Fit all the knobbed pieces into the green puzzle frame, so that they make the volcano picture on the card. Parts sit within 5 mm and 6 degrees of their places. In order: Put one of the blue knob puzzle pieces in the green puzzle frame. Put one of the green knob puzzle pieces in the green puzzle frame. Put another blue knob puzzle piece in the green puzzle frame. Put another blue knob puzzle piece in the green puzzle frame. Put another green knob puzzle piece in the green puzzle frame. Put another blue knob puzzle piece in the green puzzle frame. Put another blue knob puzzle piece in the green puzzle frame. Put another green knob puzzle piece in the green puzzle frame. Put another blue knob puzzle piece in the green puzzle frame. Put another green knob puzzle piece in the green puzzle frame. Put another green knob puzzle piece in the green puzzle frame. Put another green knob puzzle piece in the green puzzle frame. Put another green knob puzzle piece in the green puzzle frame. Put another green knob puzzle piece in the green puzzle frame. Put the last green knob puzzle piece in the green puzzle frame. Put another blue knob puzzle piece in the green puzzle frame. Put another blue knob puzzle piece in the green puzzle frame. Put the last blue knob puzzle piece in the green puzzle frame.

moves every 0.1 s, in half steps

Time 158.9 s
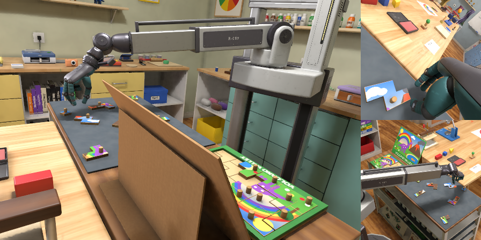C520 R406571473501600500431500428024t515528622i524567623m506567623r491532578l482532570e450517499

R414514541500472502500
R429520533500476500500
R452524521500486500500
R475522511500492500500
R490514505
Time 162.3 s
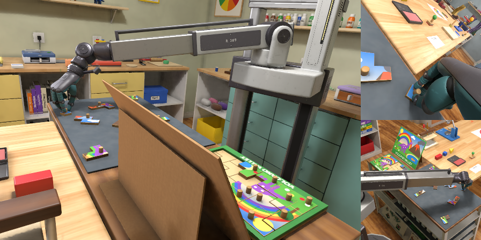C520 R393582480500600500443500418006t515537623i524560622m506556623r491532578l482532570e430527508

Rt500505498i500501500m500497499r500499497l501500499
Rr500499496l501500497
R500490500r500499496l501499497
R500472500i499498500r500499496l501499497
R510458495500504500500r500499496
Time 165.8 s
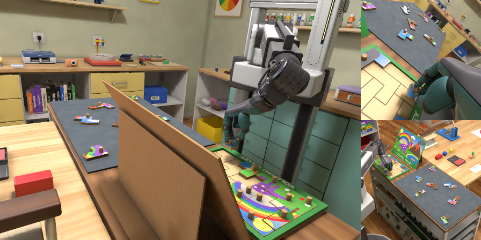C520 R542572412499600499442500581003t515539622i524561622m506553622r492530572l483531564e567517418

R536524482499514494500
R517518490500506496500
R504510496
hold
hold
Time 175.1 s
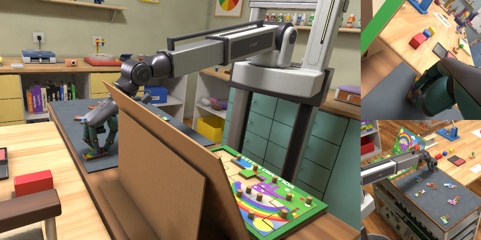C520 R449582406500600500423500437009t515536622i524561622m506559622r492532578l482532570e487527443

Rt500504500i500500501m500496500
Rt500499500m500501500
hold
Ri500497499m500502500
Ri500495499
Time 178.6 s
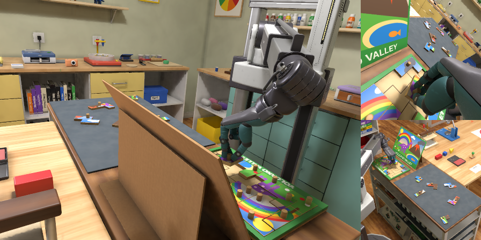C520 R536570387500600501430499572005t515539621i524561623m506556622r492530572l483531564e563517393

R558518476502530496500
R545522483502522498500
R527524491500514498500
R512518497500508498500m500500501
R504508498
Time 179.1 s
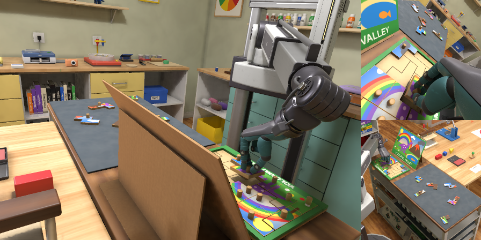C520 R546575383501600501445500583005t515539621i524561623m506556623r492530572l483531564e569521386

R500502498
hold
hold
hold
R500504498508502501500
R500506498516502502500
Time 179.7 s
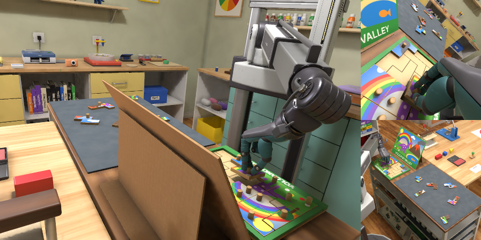C520 R546576382501600503445498584005t515539621i524561623m506557623r492530572l483531564e569522384

R502508496518502502500i499497499m500499499
R502510498516502502500
R500514498510502501500
R498516498
R498516500
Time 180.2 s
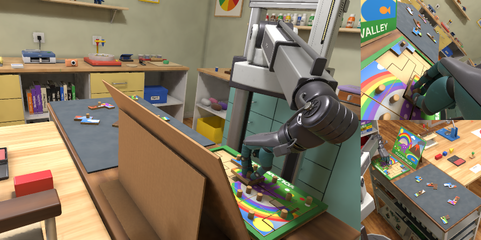C520 R547578382500599514447488584004t515539621i523561622m506556623r492530572l483531564e569528378

R498516502
R500512502
R502506504500498500500
R502504502
R500504502
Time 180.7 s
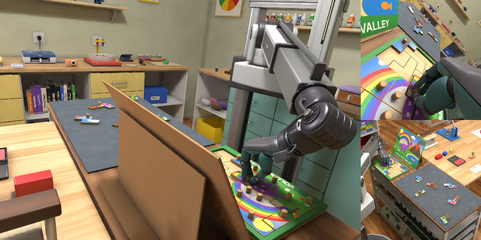C520 R547582383499599514446488583004t516539621i523561622m506556623r492530572l483531564e570530379

hold
hold
R498502500t500502500i500498500m500499500
Rt500501500i500499500r500500499
Rt500499500i500500499m500501500r500500499l499500500
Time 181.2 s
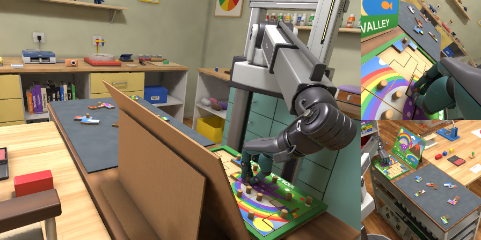C520 R547582383499599514446488583004t516540621i524562623m506556623r492530572l483531564e570530379

Ri500500499r499500500l499500500
Rt500498500i500501500m500502500r500500501l501500500
Rt500497500m500502500r500500501l501500500
Rt500495500i499503500m500504500r501500500
Rt500489501i500506500m500508500r500500501l500500502
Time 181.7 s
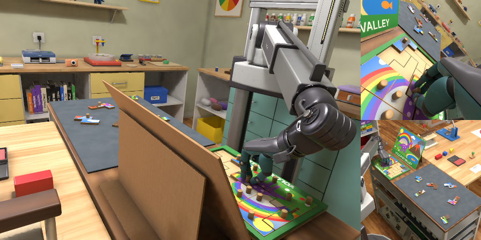C520 R547582383500599514446488583010t516537620i523565623m506560623r492530573l482531564e570531379

Rt499487501i500506500m500508500r499501503
Rt499489501l500501502
R498498500t499489502i500501500r499501503l500501502
R500484500t499490502i500499500r500501502l500501502
R496468502t500493502i500498500m500501500r500500502l500501502
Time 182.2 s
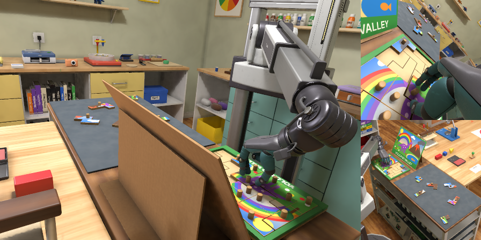C520 R548580383500599514446488583029t515524622i523569623m506567623r491531577l482532567e570529379

R484456522t500501501i500498500r500500501l500501502
R468454543498502500500t500504500l500500503
R454462565496504500500t500505499
R444478580498504500500
R441490587498504500500t500502500
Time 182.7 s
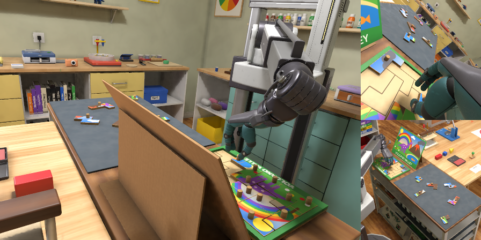C520 R539571396500599512448489585025t515527622i523567623m506567623r491531578l482532570e562520392

R439496587496504500500
R437500587498504500500
R437500587498506500500
R439500589498506500500
R439500589496504500500
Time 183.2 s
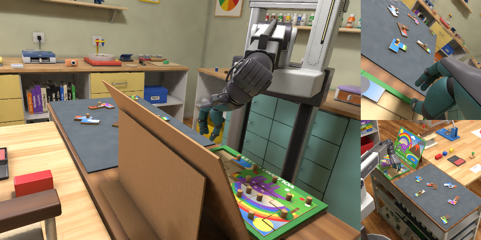C520 R522570422501600508452493587024t515528622i523567623m506567623r491531578l482532570e549519415

R439500589498504500500
R439500587498504500500
R439500587498504502500
R439500589498504502500
R437500589496504500500
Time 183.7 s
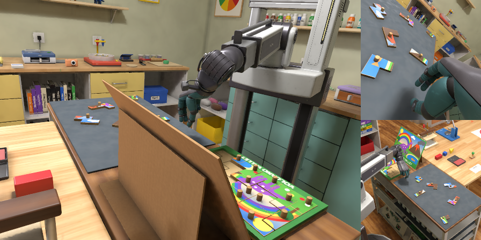C520 R506570445501600505455496589024t515528622i523567623m506567623r491531578l482532570e536517438

R437500587496504500500
R439500587498504502500
R439500587498504502500
R439502587498504502500
R438506585498504502500
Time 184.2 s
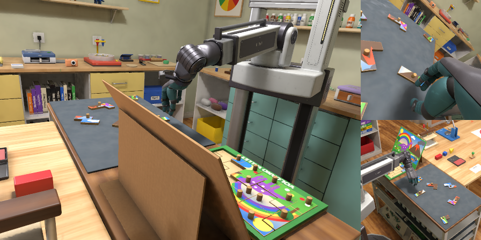C520 R490571469501600502458499591024t515528622i523567623m506567623r491531578l482532570e523517460

R445514574498504502500
R456520561498504502500
R470524539
R482522520
R493514507500500500500
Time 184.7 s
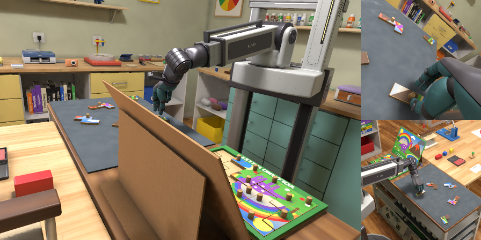C520 R482576481500600500460500592024t515528622i523567623m506567623r491531578l482532570e516520472

hold
hold
R498500498
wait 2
R498508498
R498516498
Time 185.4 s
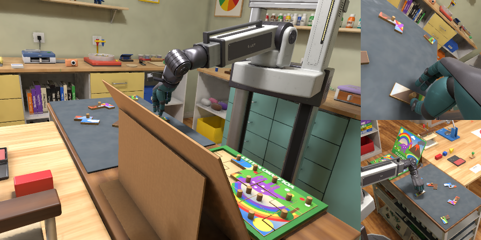C520 R482577481500600500460500592024t515528622i523567623m506567623r491531578l482532570e515521472

R500522498
R500522498
R500518500
R498512500
hold
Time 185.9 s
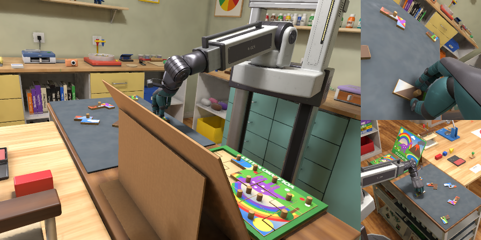C520 R482582481500600500460500592024t515528622i523567623m506567623r491531578l482532570e515525472

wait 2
Rt500504500i500499500m500497500
R500500498t500505500i500497500m500496500
Rt500505500m500496500
Rt500505500i500497500m500496500
Rt500504500i500497500m500496500
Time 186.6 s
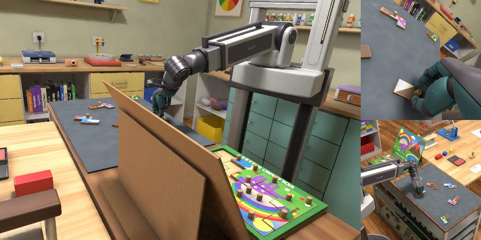C520 R482582481500600500460500592015t515534622i523564623m506563623r491531578l482532570e515525472

Rt500504500i500497500m500496500
Rt500504500i500497500m500496500
Rt500504500i500497500m500496501
Rt500499500i500497499m500501500
Ri500496499
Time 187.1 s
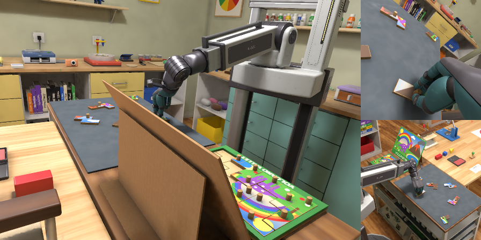C520 R482582481500600500460500592007t515537623i523560622m506559624r491531578l482532570e515525472

Ri500498499m500501499
Ri500500501
hold
hold
Rt500501500i500498500
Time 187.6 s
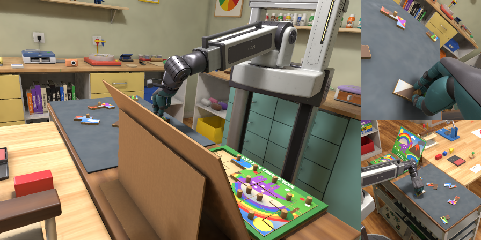C520 R482582481500600500460500592008t515536622i524558622m506560623r491531578l482532570e515525472

Ri500496499
Ri500496499
Ri500498499
Rt501506498m500498499r500500498l501500499
Rr500499496l501500497
R500492500t500505498
R500478500t500503499r500499496l501500497
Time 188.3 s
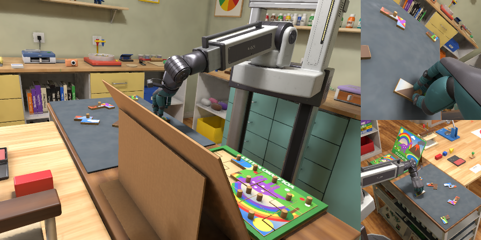C520 R482581481500600500460500592005t515538622i524557621m507560622r491531576l482532567e516525472

R503464492r500499496
R512454479l501500498
R526458459
R542468437
R550482422
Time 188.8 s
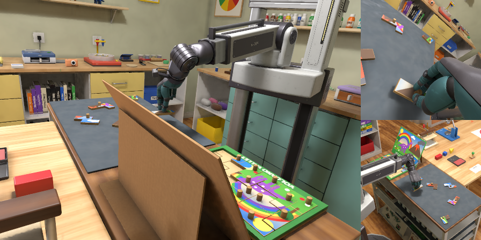C520 R488571473500600500460500592005t515538622i524556621m507560622r492530573l483532564e520516465

R553492414
R555498412
R555500414498500498500
R555502414
R557502414
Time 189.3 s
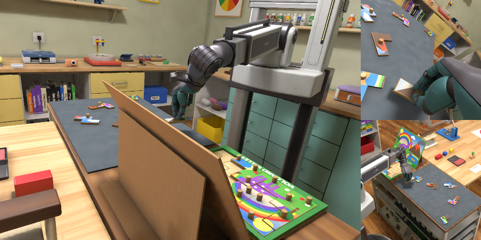C520 R502569450500600500460500592005t515538622i524556621m507560622r492530573l483532564e531516446

R557502414
R555502412
R555504414
R555506414498498498500
R550510420
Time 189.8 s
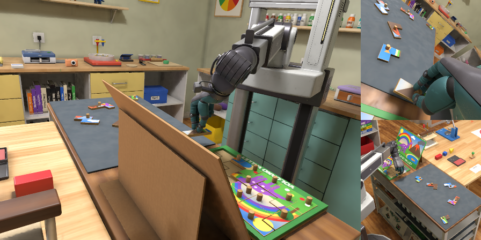C520 R518570427500600500460500592005t515538622i524556621m507560622r492530573l483532564e543516425

R543516433
R531522451
R517522470
R507518485
hold
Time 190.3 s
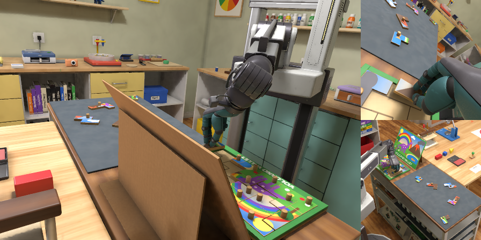C520 R525575415500600499459501591005t515538622i524556621m507560622r492530573l483532564e549520415

hold
hold
R498500500500500498500
hold
R498506498504494502500
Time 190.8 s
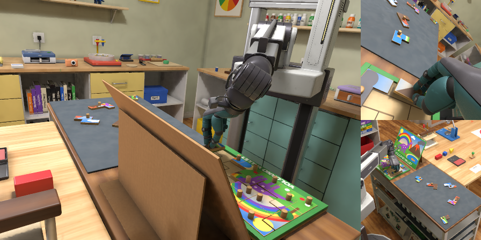C520 R525575415501600499459501591005t515538622i524556621m507560622r492530573l483532564e548520415

R498512496506488503500
R498518496
R498520498
R498518500
R496514500
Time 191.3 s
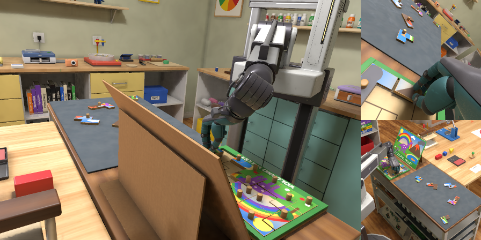C520 R525580415499600502455498589005t515538622i524556621m507560622r492530573l483532564e550525413

R492510501
R490506501
R492506501
hold
R496504500
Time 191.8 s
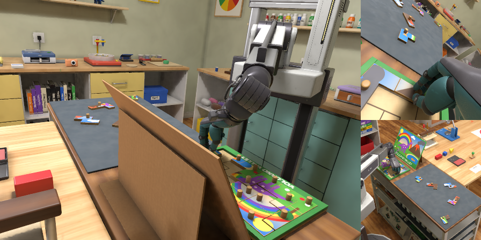C520 R524582415499600502455498589005t515538622i524556621m507560622r492530573l483532564e549527413

hold
R498500500
hold
Rt499502499r500500498
Rt500501500m500499500r500500499
Rt500499500i500501500m500501500r500500501
Rr500500501
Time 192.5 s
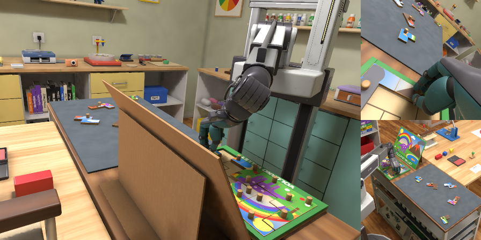C520 R524582415499600502455498589006t515537622i524556621m507560623r492530573l483532564e549527413

Rt500499500i500502500m500501500
Rt500499500m500501500r500500499
Rt500497500i500503501m500503500
Rt500493500i501507501m500506500r500500501l500500502
Rt500493500i500508501r500501503l500500504
Ri500507501
